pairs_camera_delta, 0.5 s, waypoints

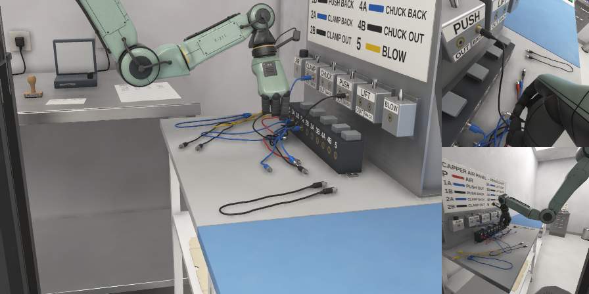R 157 -84 1457, 10 78 62, 12 61 -78, 0, tips 22 43 128, 25 66 130, 8 54 76, -13 51 67. Base. Camera 477, -1 -95 -32

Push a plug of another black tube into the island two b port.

position x=+38 y=+36 z=+23 rotation rx=+0.3 ry=-0.1 rz=+0.4 thumb thumb_x=+4 thumb_y=+22 thumb_z=-12 index index_x=+3 index_y=-20 index_z=-13 middle middle_x=+0 middle_y=+0 middle_z=+1 ring ring_x=+0 ring_y=+0 ring_z=+1
